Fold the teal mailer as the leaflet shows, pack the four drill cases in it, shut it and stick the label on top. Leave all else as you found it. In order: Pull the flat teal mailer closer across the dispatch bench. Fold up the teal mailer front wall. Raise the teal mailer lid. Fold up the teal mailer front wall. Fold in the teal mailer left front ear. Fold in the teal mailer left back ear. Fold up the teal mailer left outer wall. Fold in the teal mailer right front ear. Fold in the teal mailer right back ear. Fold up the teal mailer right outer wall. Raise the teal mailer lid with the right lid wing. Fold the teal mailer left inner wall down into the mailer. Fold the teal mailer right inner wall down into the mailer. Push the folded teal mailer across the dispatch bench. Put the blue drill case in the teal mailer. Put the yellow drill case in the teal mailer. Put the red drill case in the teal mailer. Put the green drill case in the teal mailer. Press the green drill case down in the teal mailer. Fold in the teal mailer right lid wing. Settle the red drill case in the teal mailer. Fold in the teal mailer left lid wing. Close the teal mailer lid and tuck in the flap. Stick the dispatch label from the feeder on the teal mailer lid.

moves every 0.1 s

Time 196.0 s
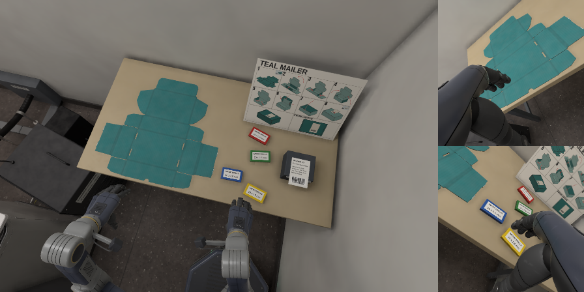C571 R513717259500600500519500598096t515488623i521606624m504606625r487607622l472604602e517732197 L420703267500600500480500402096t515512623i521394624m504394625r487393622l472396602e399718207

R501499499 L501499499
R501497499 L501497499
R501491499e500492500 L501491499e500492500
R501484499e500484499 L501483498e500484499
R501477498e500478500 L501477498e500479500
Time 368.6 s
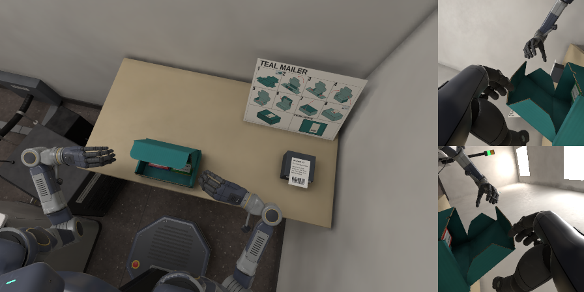C571 R493713293447549570424437487068t515505624i521588626m504588625r487589622l473589609e514729198 L398713315578548539438563546067t515494624i521412625m504412625r487412622l473409609e359737246

hold
R499500498
hold
hold
hold
R496497502494505499500t500499500i500501500m500501500r500501500l499503499 L502505511495498506500t500503500i500498500m500497500r500497500l499498499
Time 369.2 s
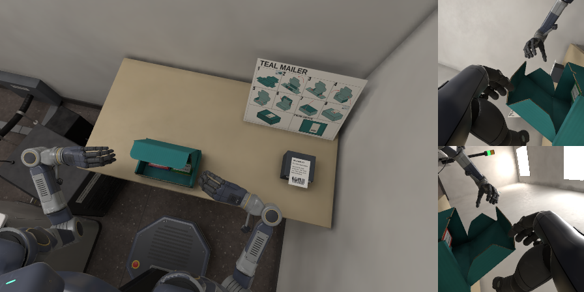C571 R493713292448549570424437487068t515505624i521588626m504588625r487589622l473589609e514729198 L398713315578549539438563546067t515494624i521412625m504412625r487412622l473410609e359737246

R492494504488509497500t500498500i500502500m500503500r500502500l499504499 L503511522489497512500i500497500l499497499
R491493505487511496500 L503513526488497514500t500505500i500496500m500496500r500496500l499495498
R491493505487511496500t500498500i500502500m500503500r500502500l500503499e509493495 L504513526488497514500t500503500l500496498
R491493505486511497500m500501500r500502500e514491496 L504513525488497514500t500504500i500496500m500496500r500496500l500495498
R491494505486511497500t500498500i500502499m500502500r500503500l500502499e517489499 L504513525488496514500l499496498
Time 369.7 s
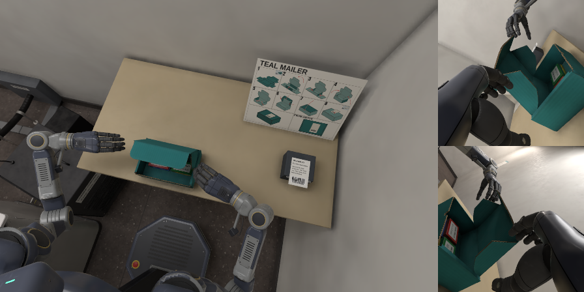C571 R489710295465569563420443518073t515503624i521591626m504591625r487591622l473593608e518726196 L400721328561574529421554529078t515499624i521407625m504407625r487406622l473407608e350731258

R491494505487511497500e520487502 L505513526488496513500t500505500i500495500m500495500r500495500l499494498
R491494505487511497500t500497500i500502500m500502500r500502500l500502499 L505513526488496513500t500503500i500497500m500497500r500497500
R491494505487511497500t500498500i500502500 L504513526488497514500t500505500i500496500m500496500r501495500l500496498
R491493505487511497500t500498500i500502500m500502500r500502500l499504498 L504513526489497514500
R491494505487511497500 L506514525489496514500t500504500i500496500m500495500r500496500l500497498
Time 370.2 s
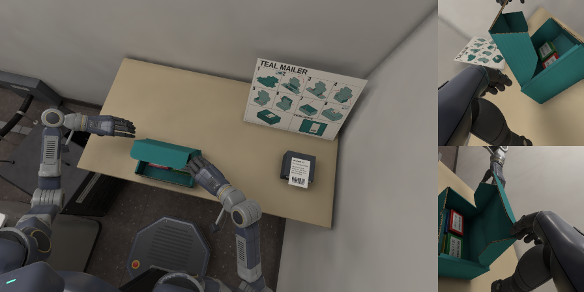C571 R485708298482586548424456548079t515500624i521594625m504594625r487594622l473592608e531716200 L402729343537592512407535513091t515507624i521400625m504401625r488399622l472400605e346721276

R492494506486511497500t500498500i500502500m500502500r500502500l499505498 L510516524489496513500l500498499
R492494506486511497500 L523519518491497510500t500502500i500498500m500497500r500497499
R491494506487511497500t500498500i500503500m500502500r500502500 L537522510495499507500e517491518
R491494506487512497500i500503500 L546522502498499503500r500499500l500499500e519499510
R491494506487512497500t500498500i500504500m500502500r500502500l500502499 L548520496
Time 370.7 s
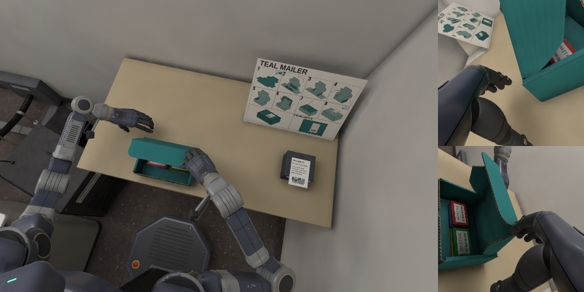C571 R481705302496596526435477572084t515497624i521596626m504596625r487597622l472597606e544699218 L417741351520598498402520504096t515510624i521398626m504397625r488396621l472398603e353714288

R491495506486511497500i500504500 L545517489
R491495507486511497500t500498500i501505499m500503500r500502500l500503499 L539513483
R490495506487511496500e500467539 L525507479
R490494506487511496500t501498500i501504499m500502500r500502500e496468538 L510502477
R491494506486511497500e492471536 L502500485
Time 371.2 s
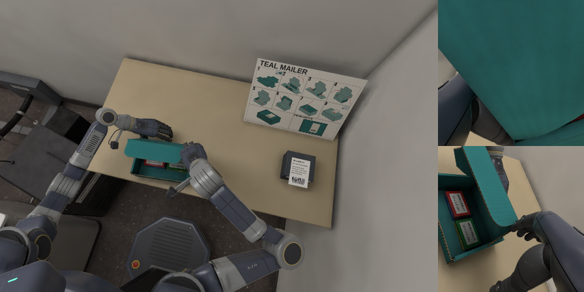C571 R477703305505600500452503588091t515494624i521601625m504600625r487600622l472600605e545682240 L434747342520598499402520504096t514510624i521398626m504397625r487396622l472398604e359720284

R491495507486511497500t500498500i500504500m500502500r500502500l500502499 L499500494t501500500
R490496508487511496500 L499500499
R490496508487510496500t500498500i500503500m500502500r501502499
R489496507486510497500
R486497508486511497500t500499500i501503499m500502500r500502500l500501499 Li500498499
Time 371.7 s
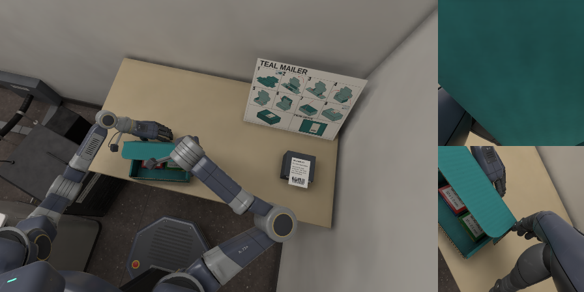C571 R472700308508596472472529591096t515491624i520602625m504602626r488602621l472602604e537669257 L434747341521598499402521504096t515510624i521399626m504397625r487396622l472398604e359721283

R479499510487510496500i502505498r500502500 Li500497499
R471501511488509497500 Li501495499
R460504512492505498500t500499500i503509497l500499501e463492531 Li501494498
R451507513497501499500i504513496e461493529 Li502495498
R446509513i505518495l499500500e458497527 Li502495498
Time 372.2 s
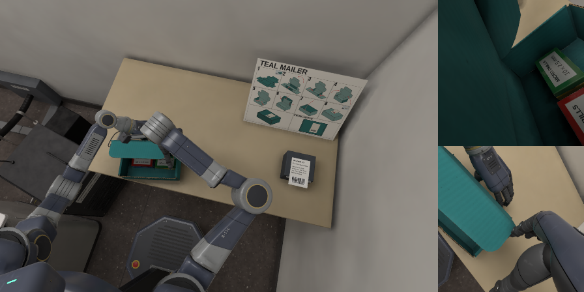C571 R455699314507589456487545588091t515490624i518589628m504603626r488604621l472602604e519662274 L434747342521598499402521503096t515510624i519399625m504397625r487396622l472398604e359720283

R449511513i505524493l500501500e460500522 Li503494498
R464510508i509531491 Li503495499e499500502
Ri514538490 Li503496499
R500501502500500500500t500501500i516541488m501499499r500499500l499500500 L500501501500500500500t503499501i504498500
Ri518543486l500499500 Lt503499501
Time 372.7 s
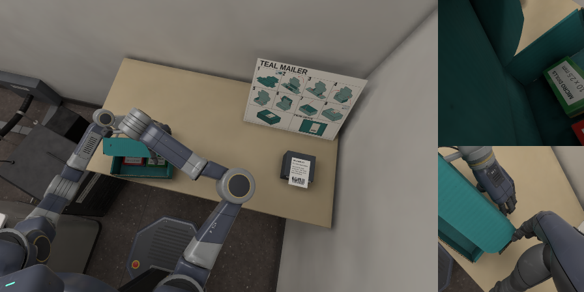C571 R447699317509590457495544590091t515490624i514589628m503604625r488604621l472602603e511659279 L432747343522598499402522502096t514511623i520394624m504397625r487396622l472398604e358719284

Ri518538484m501498500r500499500 Li504499500
Ri515537483l500499501 Li504499500
Ri516537482l500501500 Lt501500500i504499500
Ri517537481 Li504500500
R498504501t500499500i517536481m500501500r500501500l500501499
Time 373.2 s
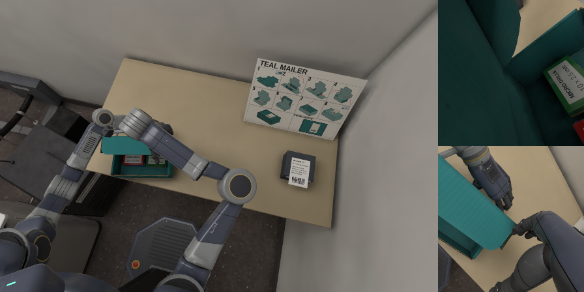C571 R448698317509590457496544590093t515491624i519595627m504602625r488603621l472602604e511658279 L431747344522598500402522500096t516509624i520396625m504397625r487396622l472398604e358720283

R504499501i518536481
R510496502i517532482 L500500499t499500500
R516494504 L495499505
R519499510497494502500i511514489 L484498507
R520504516496491502500i504503497 L471498506501500501500i500499500
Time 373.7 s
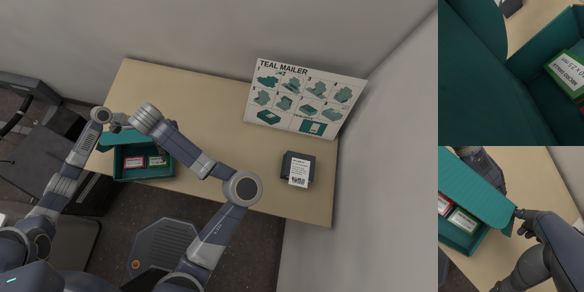C571 R455695320509589456491545589096t515490624i537626612m504603625r488604621l473600605e515658276 L428746346521598499402521502096t516509624i524395625m504397625r487396622l472398604e357719284

R514510518496489501500i498499501 L464499504501498500500i498501500
R506516518495487501500i494495504 L464500503501498500500i497502501
R501522517493485501500i491491506 L465501503
R500528517491485500500i490487508 L467502503500500501500
R501529509490489498500i491482509 L469503502
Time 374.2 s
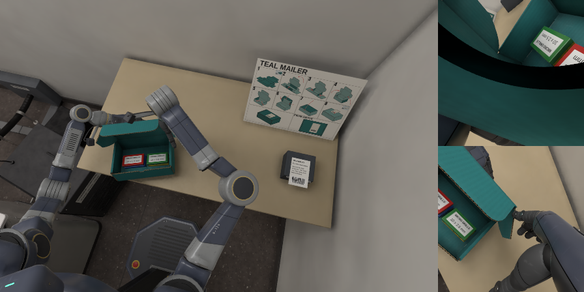C571 R458697332513590458468544584096t515490624i531623616m504603625r488604621l473600605e512661278 L409746348521598501402521499096t516509624i521396625m504397625r487396622l472398604e351719281

R502528499489494495500i492479510 L470504501500500500500
Ri493475511 L480503500
Ri493473510 L493501500
Ri497493502m500507500
Ri500504499m500510500
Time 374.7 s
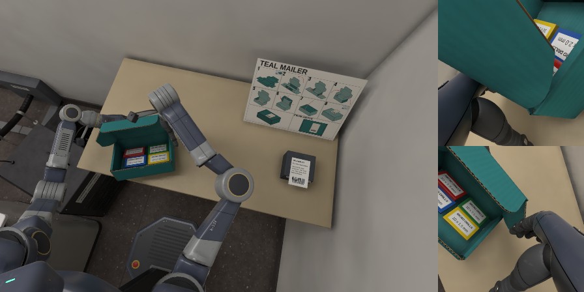C571 R458702332517587454465549580091t515490624i520596627m504597625r488604621l473600605e510663279 L400748349521598501402521499096t516509624i521397625m504397625r487396622l472398604e348719279

Ri501507498m500510500
Rm500510500
Ri501502499
Rm501509500 L502500500
hold
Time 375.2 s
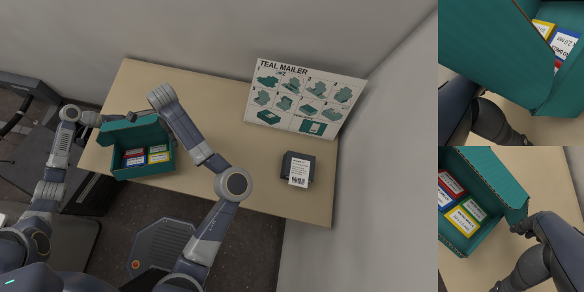C571 R458702332518587453465550579096t515490624i521599626m503604625r488604621l473600605e509663280 L400747349521598501402521499096t516509624i521397625m504397625r487396622l472398604e348719279

hold
Rm500500499
Rm500498500
R500500496m500497500r500501500
R502499492m500496500
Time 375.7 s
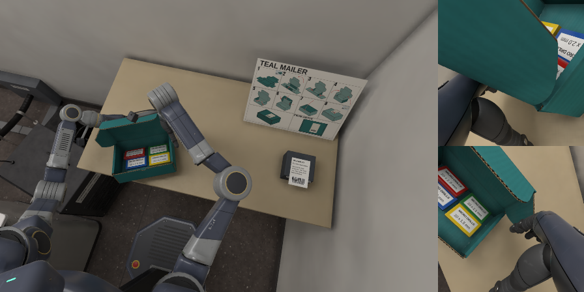C571 R458703331519585451466553578096t515490624i521599626m505607625r487603622l473600605e509663280 L400747349521598501402521499096t516509624i521397625m504397625r487396622l472398604e348719279

R503498487r500502500
R504498485
R504497485r501502500e510498495 Le501500502
R505497486
R504498486r500499500
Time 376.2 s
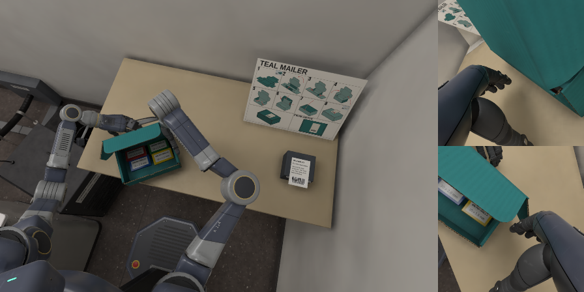C571 R460702324519585451465553577096t515490624i521599626m505604625r488605622l473600605e515663277 L400747349521598501402521499096t516509624i521397625m504397625r487396622l472398604e348719279

R504498486
R504498487 L494499497
R504499487 L476495493e488499495
R504499487 L459492489e481499490
R503499487 L452490487
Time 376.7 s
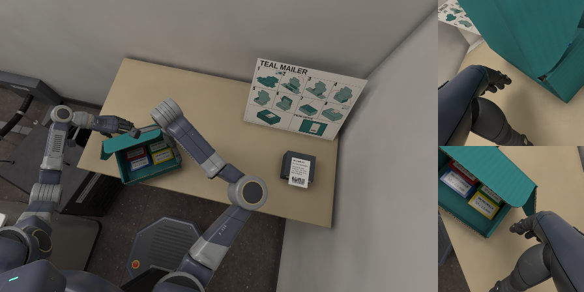C571 R462702317519585450465553577096t515490624i521599626m505604625r487604622l473600605e520665274 L390746346521598501402521499096t516509624i521397625m504397625r487396622l472398604e343720276

R504499486 L452490487
R507499484 L452491487
R508499482e512499492 L454490486499499500500t499497501i500503501r500504500l500502501
R509500481e514491488 L459484483499495498500t500489502i500506501m500503500e492496496
R507502481502500501500t500505501i500500499m499495500r500496500l499499501e516490486 L465479481498492495500t500495500i500505500m500505500l500504502e485499483
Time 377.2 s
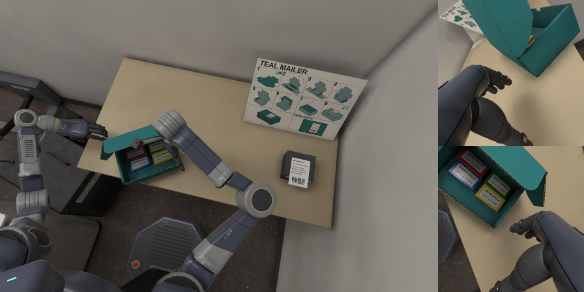C571 R465701309519585450465553577096t515490624i521599626m505604625r487604622l473600605e526664269 L364739339523597501403523495092t515506625i521400626m504397625r487399622l473401605e336718270

R502506484508499504500i500500499e518502484 L478477479498488493500i500503499m500505500r500504500l500504502e481501477
R497510488512499506500t500506500i500495499m500495500r500496500l500496502e518513482 L489475479497486492500t500495499i500507499m500510500r500510500l500508503e490506476
R495512490514499507500t500504500m500495500r500496500 L496474480497486491500t500494499i500511500m500512500r500511500l500504502e496507478
R496514489515498507500t500508500i500495498m500490500r500490500l500493503 L498475481497486491500t499493499i500512500m500512500r500511500l500508502e496507477
R496514489515498508500t500504500i500500499m500495500r500490500l500496502 L498476481497486491500t500490500i500511500m500512500r500511500l500507501e500508478
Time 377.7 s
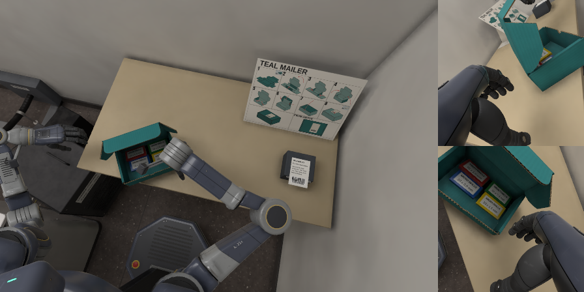C571 R464708303511595471459531586079t515499625i521592626m504594625r488595622l472595607e536670259 L357726329537593504412536470068t515496625i521414625m504413625r488412622l473410609e330722256

R495513489514499508500t500508500i500493500m500491500r500492500l500492502 L498476481497485491500t500489500i500508500m500512500r500512500l500512500e505510480
R495513489514499507500t500509500i500495500m500495500r500496500l500495501 L498476481497485491500t500490500i500507500m500511500r500511500l500511500
R495514489515498507500t500510500i500491500m500490500r500491500l500491500 L498479483498488492500t500490500i500505500m500505500r500505500l499504500
R495514489515498507500t500509500i500496500m500495500r500495500 L499488490499494496500t500497500i500505500m500503500r500504500l499503500
R495514489515499508500t500510500i500491500m500491500r500492500l499494499 L500497497499498499500t500497500i500504500r500502500l500502500
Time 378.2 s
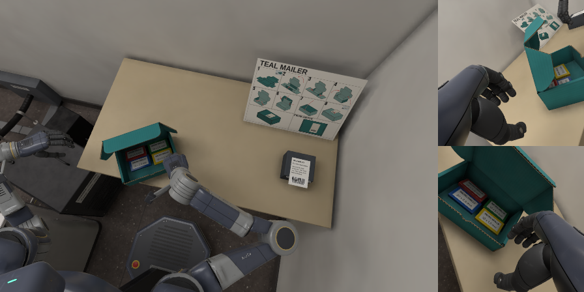C571 R460715298498600499454500589055t515513625i521583626m504582625r488582622l473581610e543684244 L357714320548587510427546450041t515482625i521425625m504426625r488425622l472423609e333726247

R495515490515499508500t500499500i500499500m500499500l499498499 Lt500496499m500502500
R495512490513498506500t500503500i500496500m500498500r500493500l500497500 Lt500499500m500501500
R497506493507499503500t500503500i500495500m500495500l500497500 Lt500499500
Rm500495500r500496500l500497500
R501500500t500504500i500495500m500495500 Lt500499500
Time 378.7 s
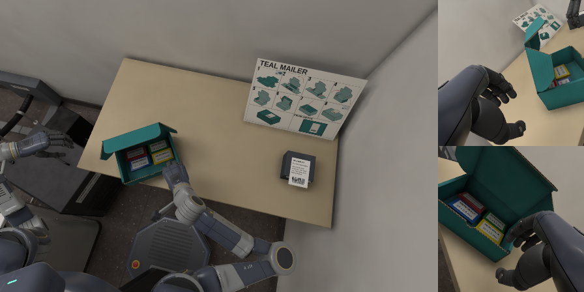C571 R458720296488598517454480586043t515518625i521576626m504576625r488575622l472576609e544697229 L357714320548587510427546449037t515480624i521428625m504428625r488427622l473425609e333726247

Rt500505499m500499500
R497502502500499500500t500502500
R485508511500496500500m500499500e493500520
R475514520501493499500t500499500e487502532
R471517523501493499500e484505533
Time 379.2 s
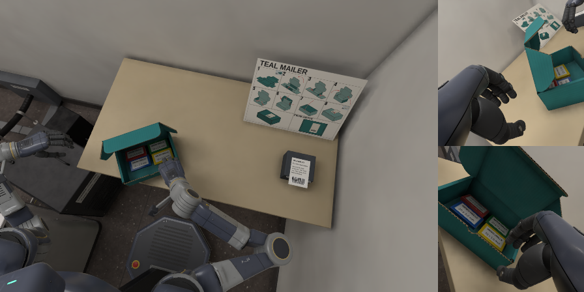C571 R452724301488598516448480583036t515521625i521572626m504573625r488573622l472575609e541697237 L357714320548587510427546449037t515479624i521428625m504428625r488427622l473425609e333726247

R474518520501494500500
R483521513501495500500
R491523506
R496524501
R500524499501500500500
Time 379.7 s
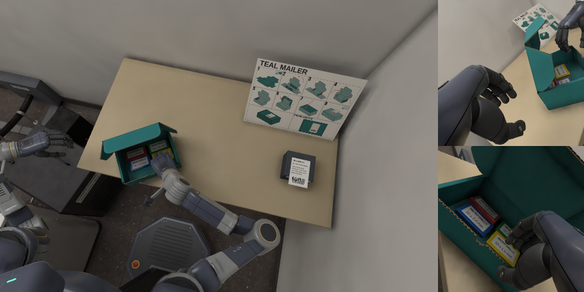C571 R443736308488598516443480579036t515521624i521572626m504573625r488573622l472575609e534703244 L356715320548587510427546449037t515479624i521428625m504428625r488427622l473425609e333726247

R501524499
R501521499
R501512499
hold
hold
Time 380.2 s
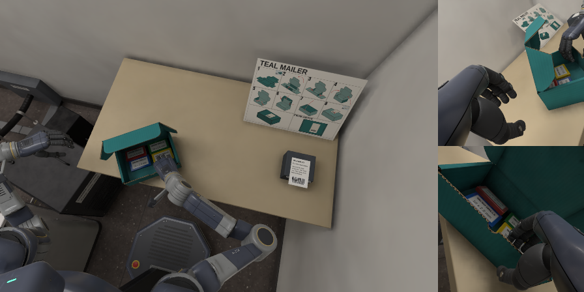C571 R443745308488598517443479579036t515521624i521572626m504573625r488573622l472575609e533707240 L356715321548587510427546449037t515479624i521428625m504428625r488427622l473425609e333726247

Rt500505500i500494500m500495500r500494500l500495500
hold
Rt500505500i500494500m500495500r500494500l500495500
Rt500504500i500494500m500495500r500494500l500495500
Rt500504500i500494500m500495500r500494500l500495500
